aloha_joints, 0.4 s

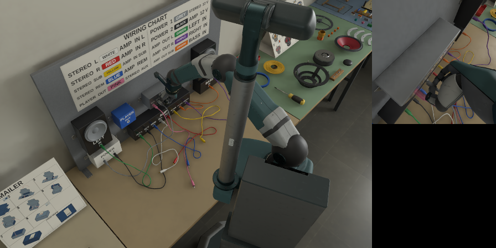R joints -63 57 78 29 90, 330 606 195, -44 47 -77, 79 -22 -58, 0, tips 20 36 106, 18 56 108, 7 45 63. Torso joints 803. Base. Camera -611 102 1326, 60 23 -77, 36 -93 0
[-1.101, 0.996, 1.357, 0.510, 1.576, 0.00, 0.020, 0.036, 0.106, 0.018, 0.056, 0.108, 0.007, 0.045, 0.063, 0.803, 0.000, 0.000, 0.000]

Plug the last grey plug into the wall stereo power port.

[-1.102, 0.973, 1.425, 0.398, 1.631, 0.00, 0.021, 0.047, 0.101, 0.022, 0.044, 0.100, 0.007, 0.045, 0.063, 0.803, 0.000, 0.000, 0.001]
